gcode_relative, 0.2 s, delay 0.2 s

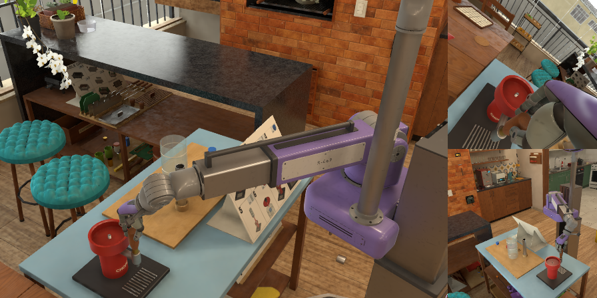R 404 627 220, -1 1 -100, 99 10 -1, 19, tips 16 31 121, 22 64 123, 5 66 124, -12 59 120, -28 60 108. Base. Camera -422 1083 1096, 60 -59 -54, -70 -72 1

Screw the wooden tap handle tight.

G91 G1 X0.4 Y-0.7 Z-0.3 A0.2 B-0.4 C-17.9 S4.4
